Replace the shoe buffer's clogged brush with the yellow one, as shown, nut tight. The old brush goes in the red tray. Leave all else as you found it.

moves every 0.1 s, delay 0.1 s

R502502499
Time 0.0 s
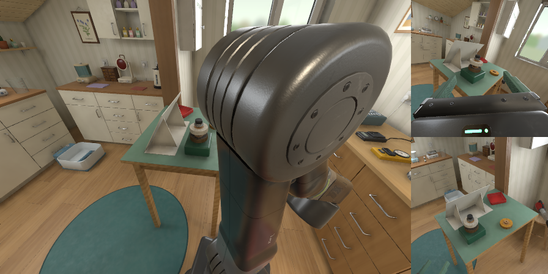C535 R541591352452506588581465547110e523512278

B501498501
B503495503
B507491507
B511487511
B514483516
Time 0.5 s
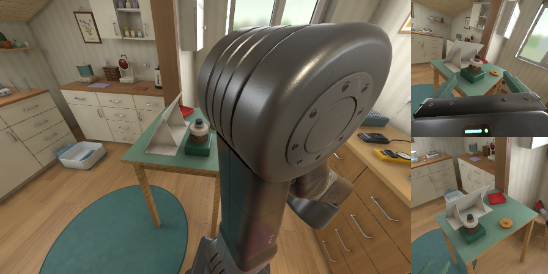C535 R541591352452506588581465547110e523512279

B518479520
B521476524
B525474527
B530471531
B534464536
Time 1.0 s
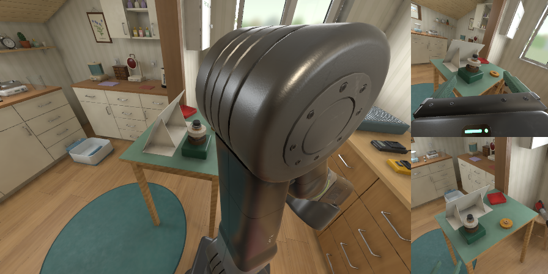C536 R538593350452507588582467547110e514513272

B536460537
B538462539
B541462542
B544459544
B546455546
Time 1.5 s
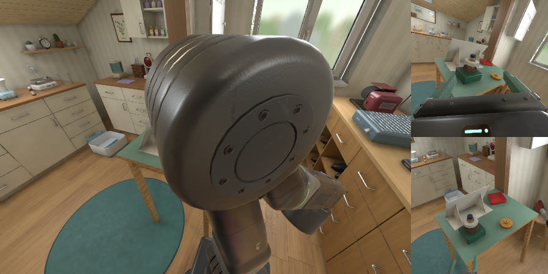C536 R531592347452507588581465547110e503514268

B548453548
B549451550
B551450552
B552449553
B553448554
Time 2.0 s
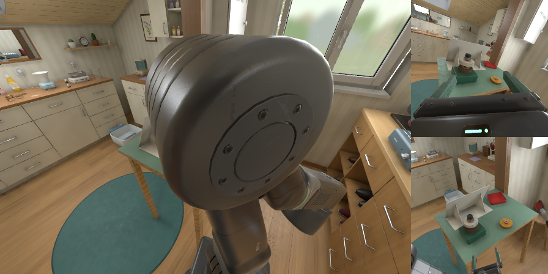C536 R531592347452507588581465547110e499514266

B553447554
B553446554
B552446555
B553448554
B553449554
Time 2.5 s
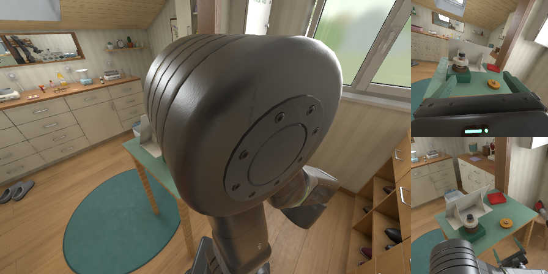C535 R530591352452506587581464547110e503513273

B551450553
B550449551
B549450550
B547452548
B545455546
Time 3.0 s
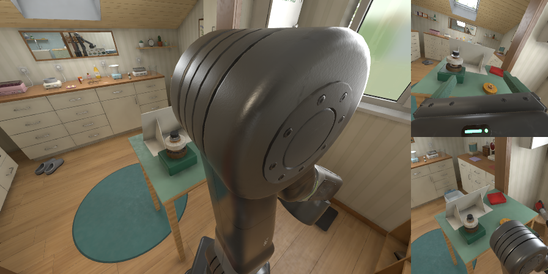C535 R534591354452506587581465547110e510512277

B543457544
B540459542
B537462539
B534465536
B532468532
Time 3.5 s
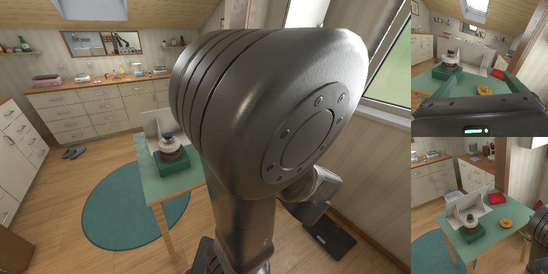C535 R534591354452506587581465547110e510512277

B528471529
B525474526
B521477523
B517481519
B514485514
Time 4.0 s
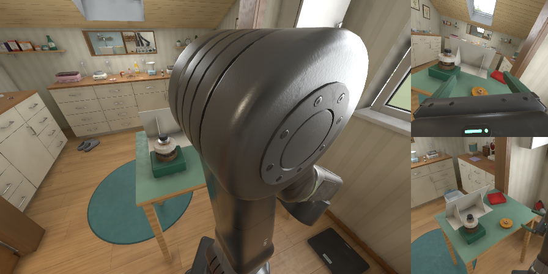C535 R534591354452506587581465547110e510512277

B510489510
B506493507
hold
hold
hold
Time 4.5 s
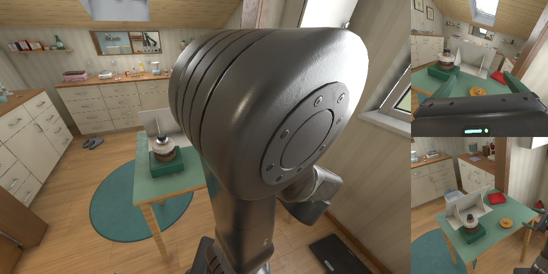C535 R534591354452506587581465547110e510512277

R499498504497495501460
R499497508493489501460
R498496514488484502460
R496495519484479502500
R495494527478475499473
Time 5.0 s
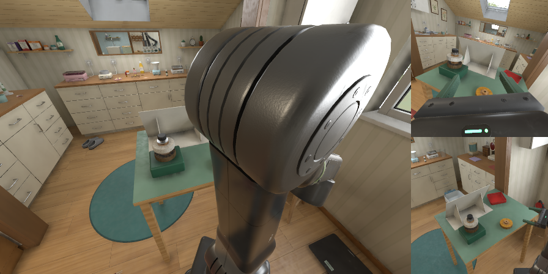C535 R533589359433518572568476569072e516512279

R494493535473473496500
R491493542472476492500
R488494545474480489500
R484494545478485487500
R481494544481489486500
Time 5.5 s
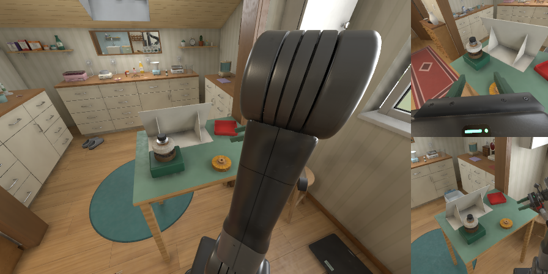C535 R527586381419554523533510594066e528513296

R478493543485492485500
R475493542487494485500
R471492540490496485500
R468491538492498485500
R466490535495500486500
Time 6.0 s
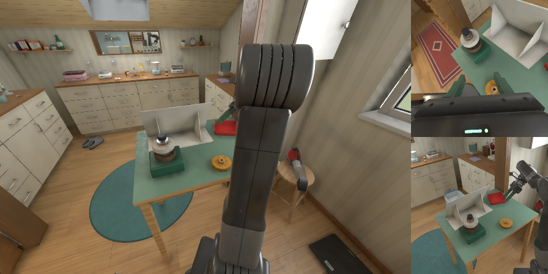C535 R513582403437578499528524593066e525517315

R464491534496501486500
R461490531498502487500
R458489529499502488500
R457488525501503489500
R455489523502504489500
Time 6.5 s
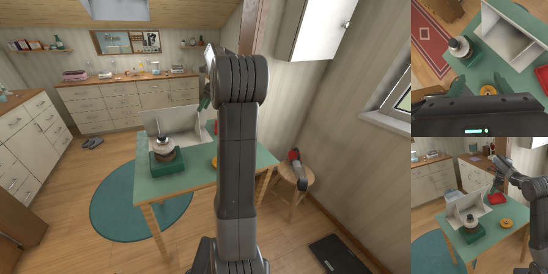C535 R492577420458591497536520591066e514523328

R454488520503504490500
R453488517504505491500
R452487514505506493500
R451487510505506494500
R456488507505505495500
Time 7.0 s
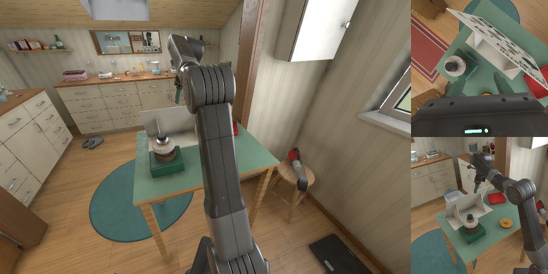C535 R463570430474596508548506588066e500528335

R463490504504504496500
R473492501504503498500
R481494500503503499500
R490496499
hold
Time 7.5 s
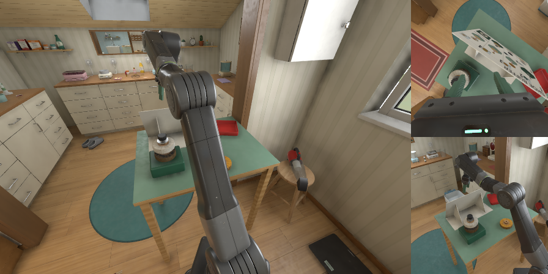C535 R452567431478597513552500585066e492531336

hold
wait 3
R501498498
R502498497
hold
hold
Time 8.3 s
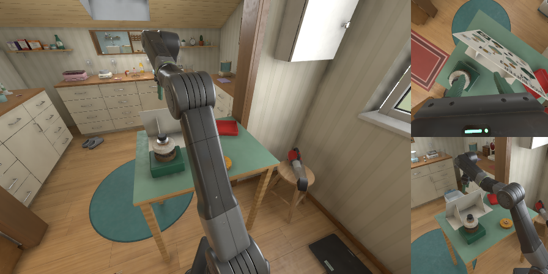C535 R452567430478597513552500585066e492531336

hold
R500501495500499499500
R500505489499498498500
R499511479498497496500
R497518471498496494500
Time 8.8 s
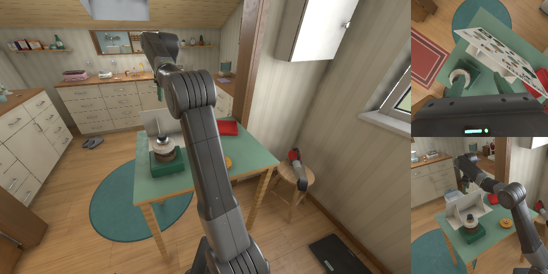C535 R452571424482598511549500587066e493529333

R496522464497495492500
R497525460496494491500
R497527458495493491500
R497528459495494492500
R498528467496495493500
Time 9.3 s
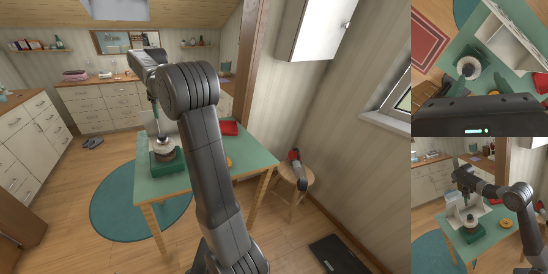C535 R450585404496600502539499592066e493523321

R498527476497496495500
R499521486
R500514493499499499500
R501506498
R501502499
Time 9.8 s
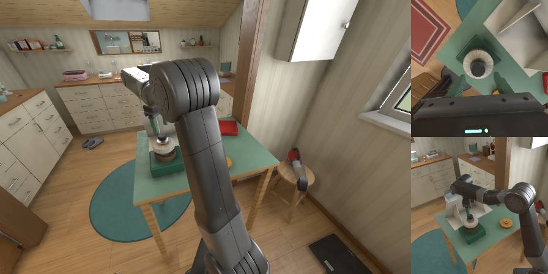C535 R449594399500600500536500593066e492522318

hold
hold
R501506499500502500500
R500513498500503500500
R500521497500504500500
R500525497500505500500
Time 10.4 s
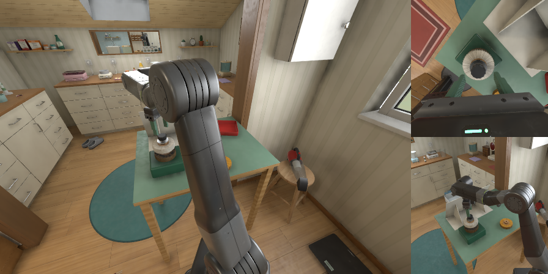C535 R449599399500600500540500592066e492522319

R500520498501504501500
R500512499501502501460
R501505498500500500460
R501502499500500500460
hold
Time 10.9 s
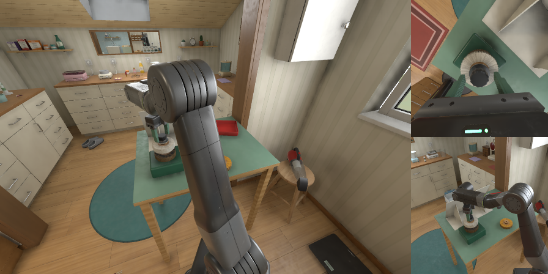C535 R449606398500600500543500590045e491523319

R501499499500500500460
R501499499500500500490
R501499499500500500490
R501499499500500500490
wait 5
R501499499500488500500
R501499499500475500500
R501499499500462500500
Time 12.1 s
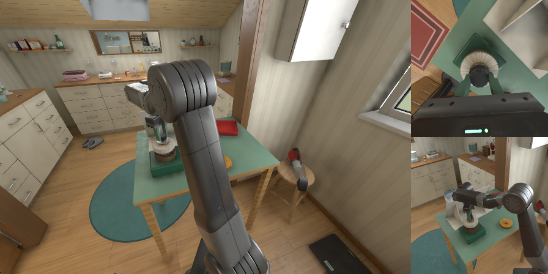C535 R449606398500600500532500595040e491523319

R501499499500452500500
R501499499500447500500
R501499499500447500500
R501499499500447500500
R501499499500447500500
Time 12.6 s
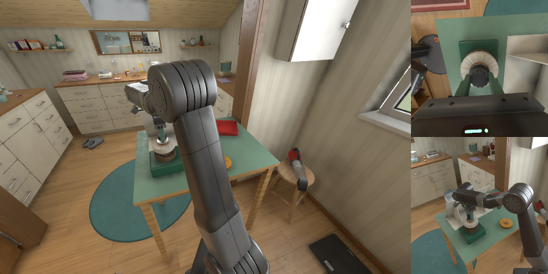C535 R449606398500600500438500578040e491523319

R501499499500447500500
R501499499500446500500
R501499499500446500500
R501499499500447500500
R501499499500447500500
